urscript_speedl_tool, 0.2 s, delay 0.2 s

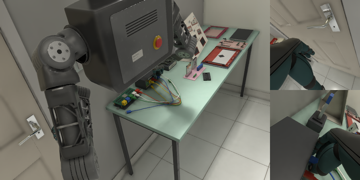R 40 896 1410, -9 99 10, 60 -2 80, 22, tips 15 30 124, 24 67 126, 6 65 124, -10 43 56. L -414 712 735, 1 100 0, 97 -1 23, 96, tips 15 12 123, 21 -106 124, 4 -106 125, -13 -107 122. Base. Camera 949, -8 58 81, 99 14 0

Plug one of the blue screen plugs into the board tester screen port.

speedl(in_tool([-0.010, -0.044, -0.070, 0.01, 0.00, -0.13]), a=5) # right
rq_move(189) # right
set_thumb([-0.001, -0.012, 0.001]) # right
set_index([-0.002, -0.007, 0.000]) # right
set_middle([0.000, -0.006, 0.003]) # right
set_ring([0.000, -0.005, 0.010]) # right
speedl(in_tool([0.000, 0.000, 0.000, 0.00, 0.00, 0.00]), a=5) # left
rq_move(0) # left
set_thumb([0.000, 0.000, 0.000]) # left
set_index([0.000, 0.000, 0.000]) # left
set_middle([0.000, 0.000, 0.000]) # left
set_ring([0.000, 0.000, 0.000]) # left
set_base([0.000, 0.000, 0.00])
